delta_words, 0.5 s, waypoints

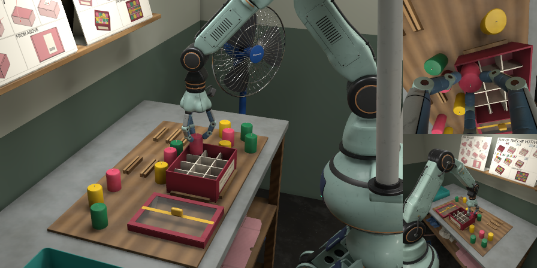R -15 653 1344, 1 100 0, 42 -1 -91, 36, tips 0 -25 146, 23 13 146, -23 13 146. Base. Camera 776, 0 44 90, 100 0 0

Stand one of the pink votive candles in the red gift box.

R down 26 tipaway 0 close 15t500512496i485491494m515491494
